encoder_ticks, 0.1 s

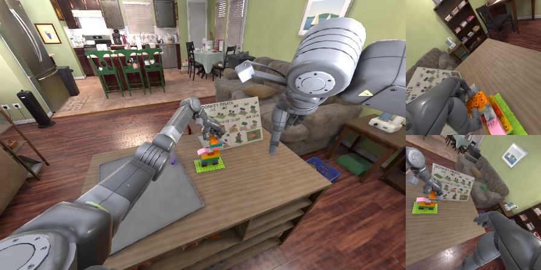R joints 114 18 -83 102 -101 96 -97, 437 7 427, 0 0 -100, 100 0 0, 96, tips 15 -12 123, 21 106 124, 4 106 125, -13 107 122, -28 104 102. L joints 65 19 -18 42 56 -81 -53, 653 258 180, 0 0 -100, -62 78 0, 16, tips 17 -25 107, 17 -67 109, 6 -45 63, -10 -43 56, -22 -42 51. Torso joints 374. Base. Camera 74 39 661, 73 35 -59, 43 -90 0
3350,2252,1107,3207,896,3137,940,96,15,-12,123,21,106,124,4,106,125,-13,107,122,-28,104,102,2789,2268,1838,2521,2680,1121,1443,16,17,-25,107,17,-67,109,6,-45,63,-10,-43,56,-22,-42,51,374,0,0,2048

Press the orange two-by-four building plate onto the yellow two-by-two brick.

3350,2252,1107,3208,897,3137,940,96,15,-12,123,21,106,124,4,106,125,-13,107,122,-28,104,102,2786,2269,1838,2522,2679,1122,1444,1,18,-40,101,20,-52,103,6,-45,63,-10,-43,56,-21,-42,51,374,0,0,2048
